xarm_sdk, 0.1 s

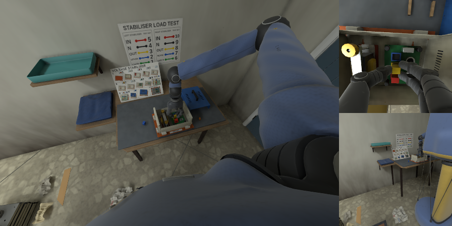R 614 -222 865, 0 -3 -100, -3 -100 3, 14, tips 0 -18 177, 15 18 178, -15 18 178. Base. Head -17 53. Camera 128 -28 1587, 58 -17 -80, -29 -96 0
arm.set_servo_cartesian([614.2, -221.6, 864.9, 178.1, 0.0, -1.5])
arm.set_gripper_position(76)
arm.move_thumb(0.0, -18.3, 176.6)
arm.move_index(15.2, 17.6, 178.4)
arm.move_middle(-15.2, 18.1, 177.8)
base.move(0.0, 0.0, 0.0)
head.move(-17.1, 52.7)

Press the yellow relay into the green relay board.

arm.set_servo_cartesian([613.6, -221.7, 864.1, 178.1, -0.1, -1.5])
arm.set_gripper_position(0)
arm.move_thumb(0.0, -1.9, 169.8)
arm.move_index(15.2, 4.5, 173.6)
arm.move_middle(-15.2, 5.3, 173.4)
head.move(-17.2, 52.7)
